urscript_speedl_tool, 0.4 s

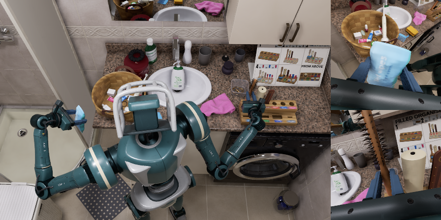R 436 1277 918, 2 18 98, 100 0 -2, 18. L -439 1195 736, 60 62 50, 64 0 -77, 61. Base. Camera 2327, -2 84 54, 100 2 0

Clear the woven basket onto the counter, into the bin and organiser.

speedl(in_tool([-0.024, 0.001, 0.005, 0.00, 0.00, 0.00]), a=5) # right
rq_move(228) # right
speedl(in_tool([0.000, 0.000, 0.000, 0.00, 0.00, 0.00]), a=5) # left
rq_move(118) # left
set_base([0.000, 0.000, 0.000])
